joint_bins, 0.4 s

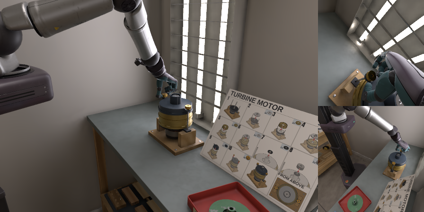R joints 40 74 46 83 72 -24 -114, 677 -83 186, 0 0 -100, 100 -4 0, 26, tips 16 18 107, 16 76 108, 7 44 74, -10 40 66, -21 39 60. Torso joints 901. Base. Camera -192 -754 572, 72 59 -37, 63 -78 -1

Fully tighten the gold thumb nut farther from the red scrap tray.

128 128 128 128 128 128 128 51 129 132 128 129 124 128 128 128 128 128 128 128 128 128 128 128 128 128 128
